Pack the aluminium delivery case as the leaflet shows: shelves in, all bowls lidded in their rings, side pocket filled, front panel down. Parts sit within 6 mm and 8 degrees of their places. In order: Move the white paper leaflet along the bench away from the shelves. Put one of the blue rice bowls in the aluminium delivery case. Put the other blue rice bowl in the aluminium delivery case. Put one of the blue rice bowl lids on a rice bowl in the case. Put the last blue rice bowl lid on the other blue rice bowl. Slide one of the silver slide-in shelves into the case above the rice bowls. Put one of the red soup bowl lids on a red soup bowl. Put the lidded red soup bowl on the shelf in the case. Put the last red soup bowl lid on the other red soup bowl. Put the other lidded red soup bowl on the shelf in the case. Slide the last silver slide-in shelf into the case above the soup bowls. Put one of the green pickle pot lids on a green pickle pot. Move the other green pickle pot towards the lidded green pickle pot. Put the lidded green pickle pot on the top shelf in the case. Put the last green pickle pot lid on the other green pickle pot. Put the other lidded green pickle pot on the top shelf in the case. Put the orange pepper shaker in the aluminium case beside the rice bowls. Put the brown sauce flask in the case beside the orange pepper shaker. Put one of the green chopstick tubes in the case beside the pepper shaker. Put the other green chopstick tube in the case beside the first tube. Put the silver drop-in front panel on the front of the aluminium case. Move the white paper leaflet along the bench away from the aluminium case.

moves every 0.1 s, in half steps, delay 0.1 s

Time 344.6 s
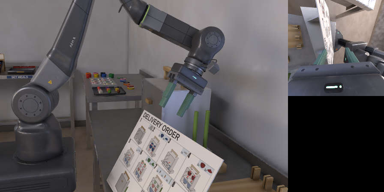C514 R519553428455586479422450463062e466456450

R507512505
R514526507
R520538510
R519546511
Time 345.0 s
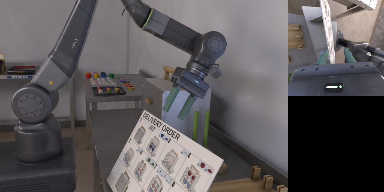C514 R522557429454586479422450463041e469458450

R509550505
R494550500
R485542494
R483534494
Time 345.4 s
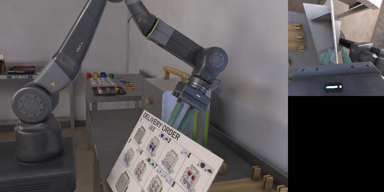C514 R523568430454586479422449463033e475462451

R485526494
R489520496
hold
R496502499
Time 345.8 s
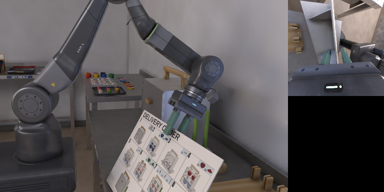C514 R520573429454586479422450463033e477463451

hold
hold
R497498501501500498466
hold
R498498499
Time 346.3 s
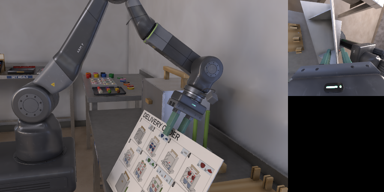C514 R520574429455587479422450462033e477463451

hold
hold
hold
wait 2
R497482501
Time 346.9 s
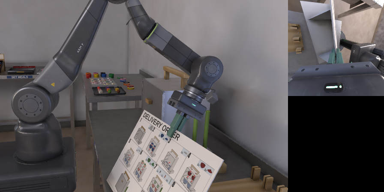C514 R520573429455587479422450463002e477463451

R496466505
R489460530498502499500
R480466559497506501500
R469478582499508502500
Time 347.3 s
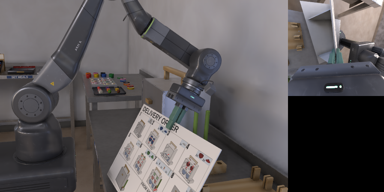C514 R519567433455587479421451464002e473461452

R459490592500510500500
R455496596500512500500
R456498599499512502500
R462500601501510503500
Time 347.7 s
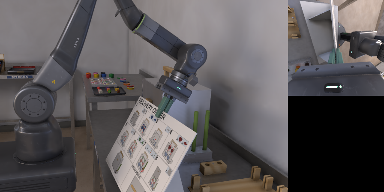C514 R511566453454587483418451470002e466457459

R465500598502510501500
R470508581500508500500
R476518557499506502500
R487526529499504502500
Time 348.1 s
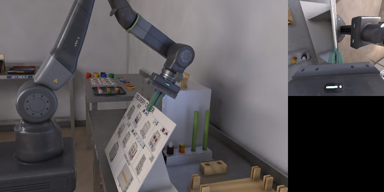C514 R504567472453587486416451476002e462456466

R495526509
R496520499
R499516497
R499508497
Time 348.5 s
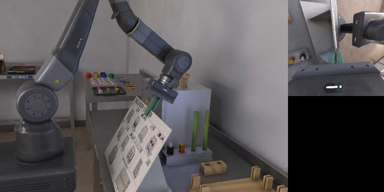C514 R503573475452587487416451477002e464458469

hold
R498500499
hold
R498498499500500500500
hold
hold
hold
R498498499500500500527
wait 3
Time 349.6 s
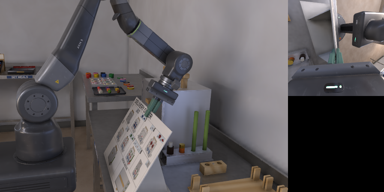C514 R503573475452586487417450477002e465459469

hold
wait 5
R499500497
R499500497501500498500
hold
